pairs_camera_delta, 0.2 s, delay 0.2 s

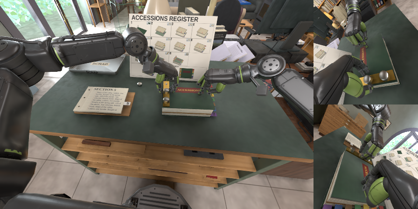R 186 -48 522, -34 53 78, -89 -46 -7, 0, tips 21 44 80, 17 50 125, 6 44 75, -10 40 66, -20 34 61. L 40 -61 515, 0 66 75, -97 19 -17, 28, tips 15 -25 124, 24 -68 125, 6 -68 125, -10 -40 66, -21 -39 59. Base. Head 7 49. Camera 429, 0 -66 -75

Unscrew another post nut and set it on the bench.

R: position x=+0 y=+8 z=+9 rotation rx=-0.7 ry=+0.5 rz=-0.7 thumb thumb_x=+0 thumb_y=+0 thumb_z=+0 index index_x=+0 index_y=-2 index_z=+0 middle middle_x=+0 middle_y=-1 middle_z=-1 ring ring_x=+0 ring_y=+0 ring_z=+0 little little_x=+0 little_y=+0 little_z=+0 | L: position x=-2 y=-2 z=+3 rotation rx=-0.1 ry=+29.9 rz=+34.2 grip=-1 thumb thumb_x=+0 thumb_y=+0 thumb_z=+0 index index_x=+0 index_y=+0 index_z=+0 middle middle_x=+0 middle_y=+0 middle_z=+0 ring ring_x=+0 ring_y=+0 ring_z=-1 little little_x=+0 little_y=+0 little_z=+0 | base forward=+0 left=+0 turn_left=+0.0
